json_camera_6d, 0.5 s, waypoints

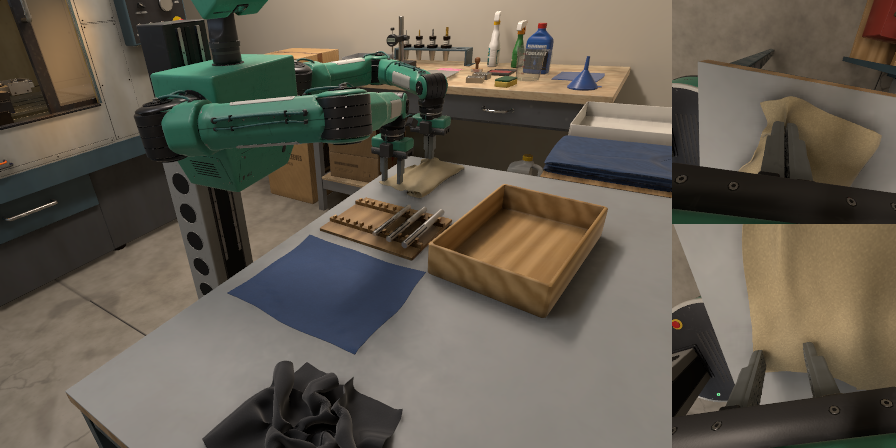R 164 -134 1267, 6 88 47, 81 23 -53, 39. L 294 -219 1370, 7 88 47, 82 22 -53, 2. Base. Camera 514, -6 -88 -48
{"right": {"position": [0.164, -0.134, 1.267], "rotation": [0.577, -0.412, 0.705, 0.814, 0.229, -0.533], "gripper": 0.039}, "left": {"position": [0.294, -0.219, 1.370], "rotation": [0.571, -0.426, 0.702, 0.818, 0.221, -0.531], "gripper": 0.002}, "base": [0.000, 0.000, 0.000]}

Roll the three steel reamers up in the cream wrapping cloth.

{"right": {"position": [0.163, -0.128, 1.270], "rotation": [0.577, -0.413, 0.705, 0.814, 0.229, -0.533], "gripper": 0.039}, "left": {"position": [0.294, -0.219, 1.370], "rotation": [0.571, -0.426, 0.702, 0.818, 0.222, -0.531], "gripper": 0.002}, "base": [0.000, 0.000, 0.000]}
